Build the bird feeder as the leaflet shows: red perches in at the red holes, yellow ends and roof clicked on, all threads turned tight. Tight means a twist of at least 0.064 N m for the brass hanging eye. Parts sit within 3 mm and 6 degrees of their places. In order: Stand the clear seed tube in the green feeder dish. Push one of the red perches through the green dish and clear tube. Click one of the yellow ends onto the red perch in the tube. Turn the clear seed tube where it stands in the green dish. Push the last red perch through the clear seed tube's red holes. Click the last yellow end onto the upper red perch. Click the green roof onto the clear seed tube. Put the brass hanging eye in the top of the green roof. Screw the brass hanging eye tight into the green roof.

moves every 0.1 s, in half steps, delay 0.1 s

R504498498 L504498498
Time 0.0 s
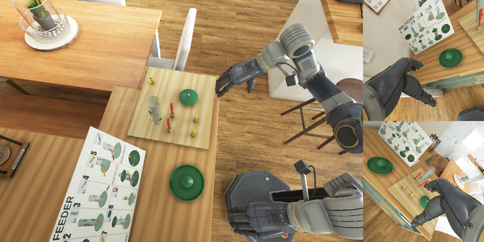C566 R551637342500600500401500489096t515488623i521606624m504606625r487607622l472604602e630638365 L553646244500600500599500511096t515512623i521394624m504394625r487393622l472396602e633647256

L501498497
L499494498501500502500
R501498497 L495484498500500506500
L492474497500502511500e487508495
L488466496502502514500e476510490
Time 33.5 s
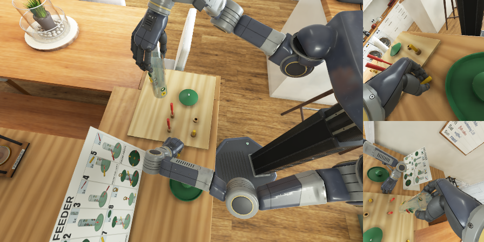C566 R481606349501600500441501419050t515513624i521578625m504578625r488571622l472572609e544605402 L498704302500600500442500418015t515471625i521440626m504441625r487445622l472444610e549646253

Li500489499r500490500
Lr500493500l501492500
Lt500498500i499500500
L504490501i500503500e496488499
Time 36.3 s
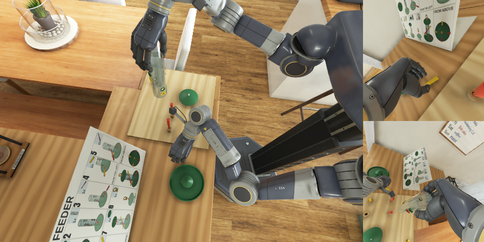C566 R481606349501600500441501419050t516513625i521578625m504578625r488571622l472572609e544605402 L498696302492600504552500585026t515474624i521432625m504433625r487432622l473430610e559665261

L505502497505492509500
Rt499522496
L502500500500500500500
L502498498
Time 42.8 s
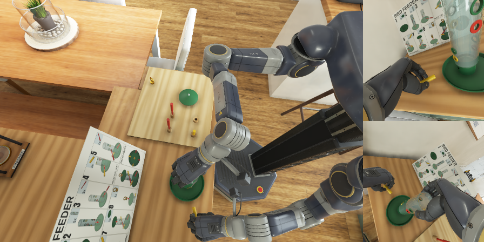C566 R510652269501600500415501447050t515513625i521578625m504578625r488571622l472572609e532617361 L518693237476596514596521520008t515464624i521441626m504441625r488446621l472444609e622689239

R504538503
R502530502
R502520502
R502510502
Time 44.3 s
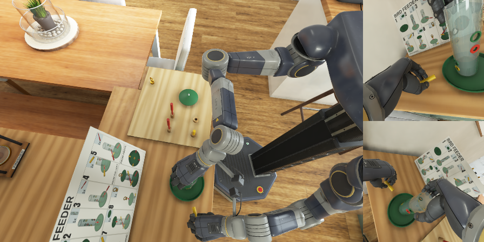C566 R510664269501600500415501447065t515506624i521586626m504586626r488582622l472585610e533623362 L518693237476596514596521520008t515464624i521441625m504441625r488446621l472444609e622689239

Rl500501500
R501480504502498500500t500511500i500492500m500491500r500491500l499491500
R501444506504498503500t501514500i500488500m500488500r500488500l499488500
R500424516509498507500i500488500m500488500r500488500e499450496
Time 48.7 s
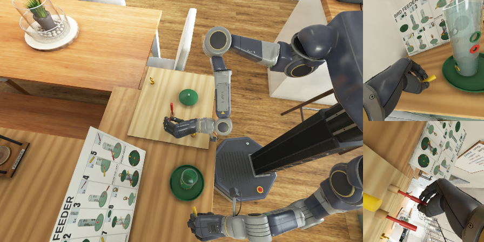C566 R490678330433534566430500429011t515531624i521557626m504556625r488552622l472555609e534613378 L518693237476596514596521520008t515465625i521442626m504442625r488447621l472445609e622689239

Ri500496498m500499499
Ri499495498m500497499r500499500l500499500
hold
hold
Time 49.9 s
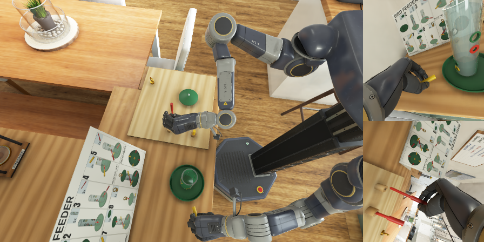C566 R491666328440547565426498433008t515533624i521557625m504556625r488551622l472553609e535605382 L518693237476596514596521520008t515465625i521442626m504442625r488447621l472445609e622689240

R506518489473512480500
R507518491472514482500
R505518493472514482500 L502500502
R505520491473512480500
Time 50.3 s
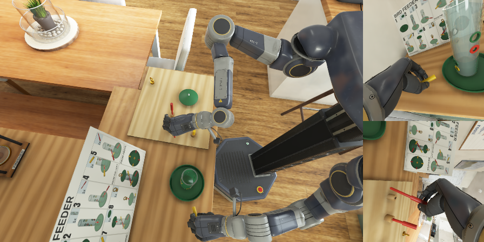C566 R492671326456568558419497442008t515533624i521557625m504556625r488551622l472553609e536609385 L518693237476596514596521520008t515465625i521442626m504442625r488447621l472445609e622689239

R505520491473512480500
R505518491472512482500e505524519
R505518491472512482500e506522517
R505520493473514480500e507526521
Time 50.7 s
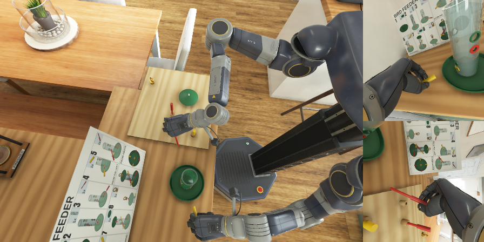C566 R494677323472585545413498450008t515533624i521557625m504556625r488551622l472553609e537615390 L518693237476596514596521520008t515465625i521442626m504442625r488447621l472445609e622689239

R505520493471514480500e508528517
R505520493472514482500
R505520493473512480500
R505520493473512480500
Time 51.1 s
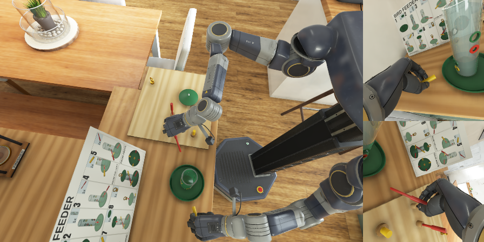C566 R495682320490596527408502460008t515533624i521557625m504556625r488551622l472553609e538621394 L518693237476596514596521520008t515465625i521442626m504442625r488447621l472445609e622689239

R505522493472512482500
R507522493472512482500
R507522493473514480500
R505522493473514480500
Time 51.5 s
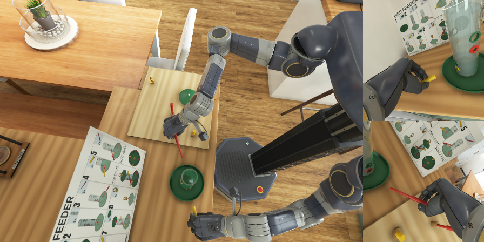C566 R497687317507600506406509468008t515533624i521557625m504556625r488551622l472553609e541630398 L518693237476596514596521520008t515465625i521442626m504442625r488447621l472445609e622689239

R505522493472512482500e516534512
R505524493472512482500e516530512
R508524489474512482500e515536506
R509524481480510485500
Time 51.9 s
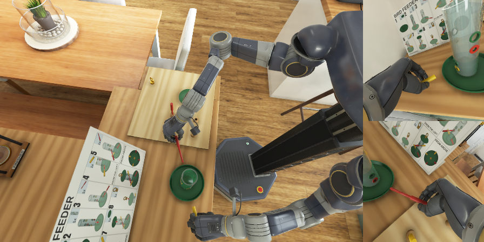C566 R498693315521596484405517475008t515533624i521557625m504556625r488551622l472553609e545637402 L518693237476596514596521520008t515465625i521442626m504442625r488447621l472445609e622689239

R511526467487506490500
R514526456
R510516469498502500500 Lt499492497
hold
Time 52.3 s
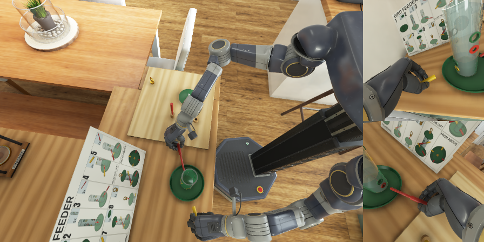C566 R500698308527593475405521477008t515533624i521557625m504556625r488551622l472553609e546644398 L518693238476596514596521520008t515465625i521442626m504442625r488447621l472445609e622689239

hold
hold
hold
hold
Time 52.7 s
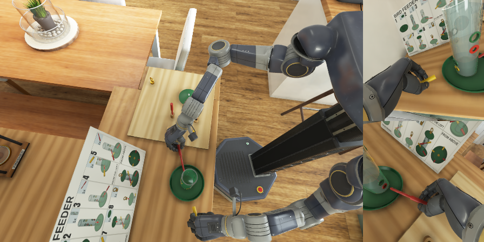C566 R500698306527593474405521477008t515533624i521557625m504556625r488551622l472553609e546645398 L518693237476596514596521520008t515465624i521443626m504442625r488447621l472445609e622689239

R502502498494498499500
R505506495488498498500
R506504489490498499500
R507500481
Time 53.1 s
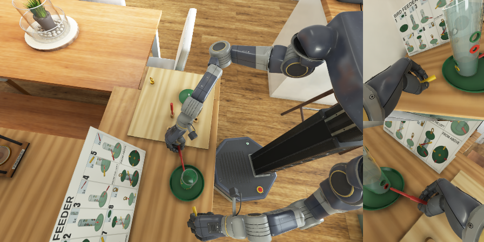C566 R501699305528591470405521475008t515533624i521557625m504556625r488551622l472553609e547647398 L518693237476596514596521520007t515465624i521443626m504442625r488447621l472445609e622689239

R508498475e488494482
R507498477
R506500487
Rm500499500
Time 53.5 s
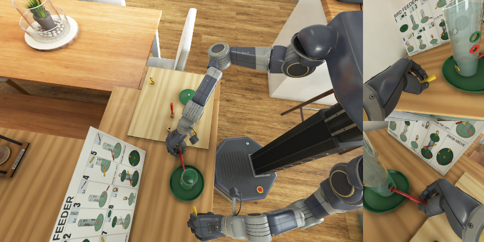C566 R502699300528591469405520475008t515533624i521557625m504556625r488551622l472553609e546647396 L518693237476596514596521520007t515465624i521443626m504442625r488447621l472445609e622689239

hold
hold
R506498489500502500500 L498504516
R508498475 L496508530502498500500
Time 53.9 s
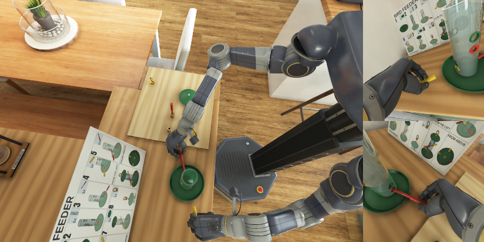C566 R502699300528591469405520475008t515533624i521557625m504556625r488551622l472553609e546647395 L518693238476596514596521521007t515465624i521443626m504442625r488447621l472445609e622689239

R508498469 L495512536
R511498467 L493512535
R511498465 L493510533
R511500465e486494470 L496510532502498500500t501492498m500503498
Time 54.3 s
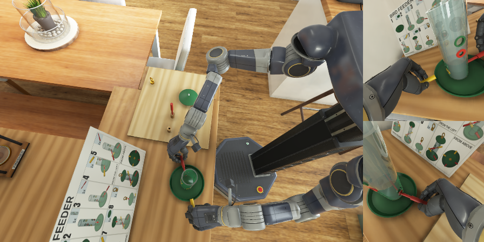C566 R504699293528591469405521476008t515533624i521557625m504556625r488551622l472553609e543647390 L516696245476596515595521521007t515465624i521443626m504442625r488447621l472445609e622690244

R511500467 L499506520
R508498471 L501500508
R507498481500500500500
hold
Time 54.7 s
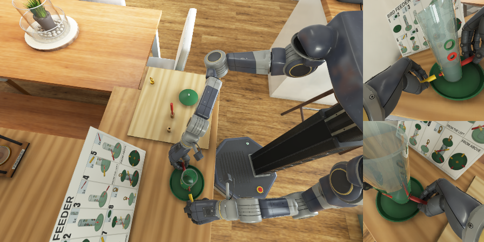C566 R506699285528591469405521475008t515533624i521557625m504556625r488551622l472553609e541646384 L515697249476596515595520523007t515465625i521443626m504442625r488447621l472445609e621691246

hold
hold
hold
L502500500
hold
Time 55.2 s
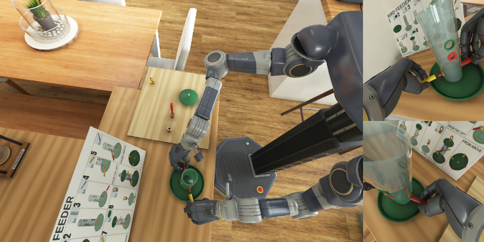C566 R506699285528591469405521476008t515533624i521557625m504556625r488551622l472553609e541646383 L515697249476596515595520523007t515465625i521443626m504442625r488447621l472445609e621691246

L502500502
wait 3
Rt500504499i500498499
Rt501500500i500499500m500499500
Rt500498500i500501500m500502500r500502500l500502500
Rt500497500i500503500m500503500r500503500l500503500
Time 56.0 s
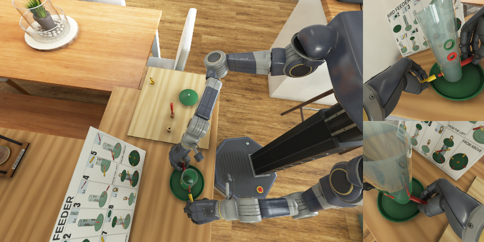C566 R506699285528591469405521476010t515532624i521558626m504556625r488551622l472553609e541646383 L515697249476596515595520523007t515465625i521443626m504442625r488447621l472445609e621691246

Rt500497500i500504500m500504500r500504500l500504500
Ri500503500
Rt500501500i500502500m500503500r500503500l500503500
Rt500501500
R500496502m500502500r500501500l500501500
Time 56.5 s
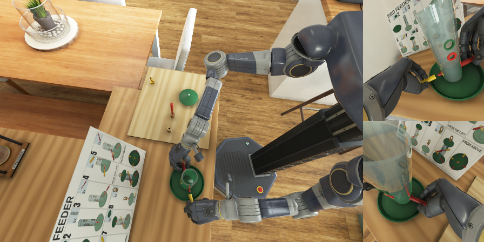C566 R506699285528591469405521476016t515530624i521562625m504560625r488555622l472557609e541646383 L515697249476596515595520523007t515465625i521443626m504442625r488447621l472445609e621691246

R500494502m500502500
R500494502t500506500i500495500m500496500r500495500l500495500
R502496502
Ri500494500
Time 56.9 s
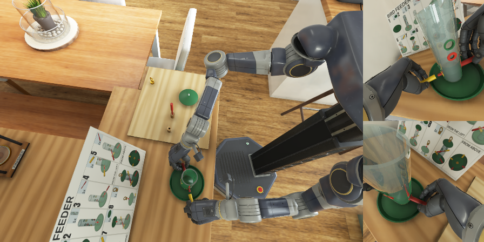C566 R505698285528591469405521476012t515533624i521560626m504560625r488554622l472556609e541646384 L515697249476596515595520523007t515465625i521443626m504442625r488447621l472445609e621691246

Rt500501500i500494500m500499500
Rt500504499i500498499r500501500l500501500
Rt501509497i500497498m500498499
hold
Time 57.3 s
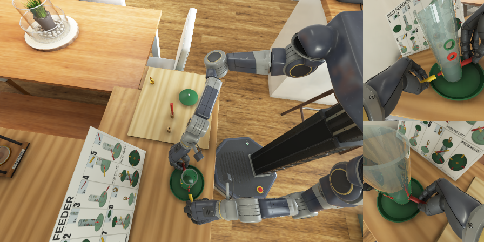C566 R505698286528591469405521476009t515533625i521557626m504559625r488551622l472553609e541646384 L515697249476596515595520523007t515465625i521443626m504442625r488447621l472445609e621691246

Rt501509498i500495499m500497499r500499500l500499500
Ri500494499m500496499
Rt500507498
hold
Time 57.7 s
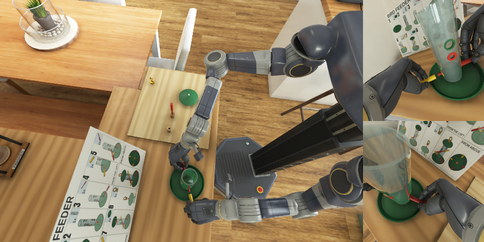C566 R505698286528591469405521476007t515536625i521557626m504559626r488551622l472553609e541646384 L515697249476596515595520523007t515465625i521443626m504442625r488447621l472445609e621691246

L499498504500504500500
L497496510500508500500
L496496512498506500500
L498498514
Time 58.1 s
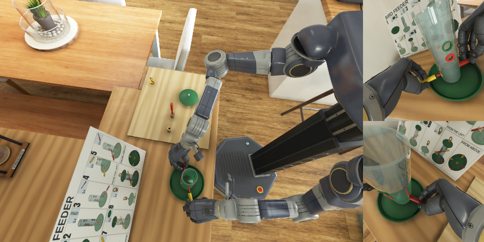C566 R505698286528591469405521476007t515535624i522557626m504558626r488551622l472553609e541646384 L514697250477596516596520519007t515465625i521443626m504442625r488447621l472445609e620690244

L500500512500502502500
hold
hold
hold
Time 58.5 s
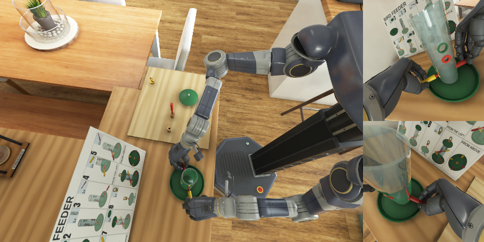C566 R505698286528591469405521476007t515535624i522557626m504558626r488551622l472553609e541646384 L514697252476596516596521518008t515465625i521443626m504442625r488447621l472445609e620690244

hold
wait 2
L501500504
hold
hold
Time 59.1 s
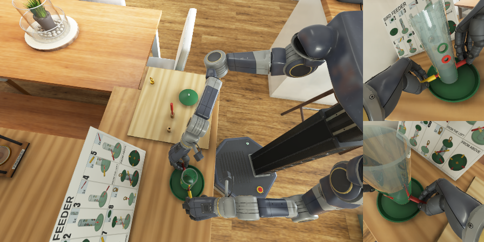C566 R505698286528591469405521476007t515535624i522557626m504558626r488551622l472553609e541646384 L514697252476596516596521518008t515465625i521443626m504442625r488447621l472445609e620690244

hold
L505498491
L507498481
L506498483
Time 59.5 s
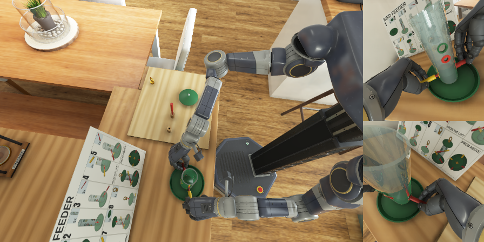C566 R505698286528591469405521476007t515535624i522556626m504558626r488551622l472553609e541646384 L514697252476596516596521518008t515465625i521443626m504442625r488447621l472445609e620690244

hold
L502500500
hold
Li500505498m500502500
L501498506500498500500e498498488
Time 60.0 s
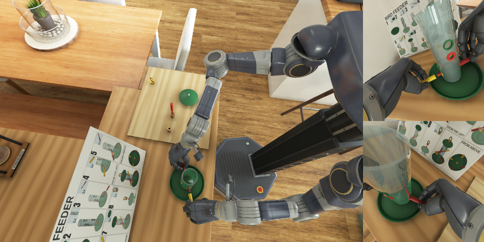C566 R505698286528591469405521476007t515535624i522556626m504558626r488551622l472553609e541646384 L514697249476596516596521518007t515465625i521443626m504442625r488447621l472445609e621691244

L500500512e495498489
L500500512e495498495
L500500512e494498497
L501498508e496498497
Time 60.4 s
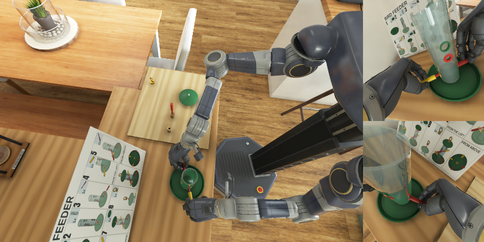C566 R505698286528591469405521476007t515535624i522556626m504558626r488551622l472553609e541646384 L514697251476596516596521519007t515465625i521443625m504441625r488447621l472445609e620690243

Le496498497
hold
hold
L503500490
